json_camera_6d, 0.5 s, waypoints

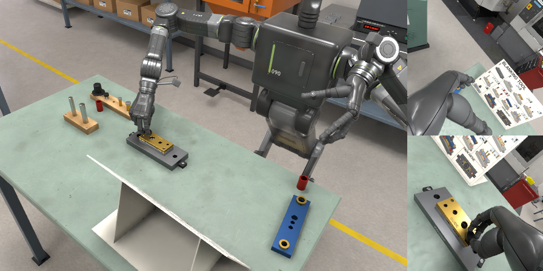R -208 -21 1197, -5 78 62, -26 59 -76, 5, tips 10 36 123, 27 61 126, 6 52 122, -10 43 56, -22 42 51. L 269 -47 783, -90 36 24, -23 -87 43, 96, tips 15 12 123, 21 -106 124, 4 -106 125, -13 -107 122, -28 -104 102. Base. Camera 816, 5 -77 -63
{"right": {"position": [-0.208, -0.021, 1.197], "rotation": [0.964, 0.199, -0.178, -0.263, 0.593, -0.761], "gripper": 0.005, "thumb": [0.010, 0.036, 0.123], "index": [0.027, 0.061, 0.126], "middle": [0.006, 0.052, 0.122], "ring": [-0.010, 0.043, 0.056], "little": [-0.022, 0.042, 0.051]}, "left": {"position": [0.269, -0.047, 0.783], "rotation": [-0.365, -0.329, -0.871, -0.230, -0.875, 0.427], "gripper": 0.096, "thumb": [0.015, 0.012, 0.123], "index": [0.021, -0.106, 0.124], "middle": [0.004, -0.106, 0.125], "ring": [-0.013, -0.107, 0.122], "little": [-0.028, -0.104, 0.102]}, "base": [0.000, 0.000, 0.000]}

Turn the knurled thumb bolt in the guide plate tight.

{"right": {"position": [-0.204, -0.021, 1.197], "rotation": [0.943, 0.239, -0.229, -0.328, 0.580, -0.745], "gripper": 0.000, "thumb": [0.019, 0.067, 0.108], "index": [0.020, 0.040, 0.117], "middle": [0.005, 0.043, 0.117], "ring": [-0.010, 0.043, 0.056], "little": [-0.021, 0.041, 0.052]}, "left": {"position": [0.270, -0.047, 0.783], "rotation": [-0.363, -0.330, -0.871, -0.230, -0.874, 0.427], "gripper": 0.096, "thumb": [0.015, 0.012, 0.123], "index": [0.021, -0.106, 0.124], "middle": [0.004, -0.106, 0.125], "ring": [-0.013, -0.107, 0.122], "little": [-0.028, -0.104, 0.102]}, "base": [0.000, 0.000, 0.000]}
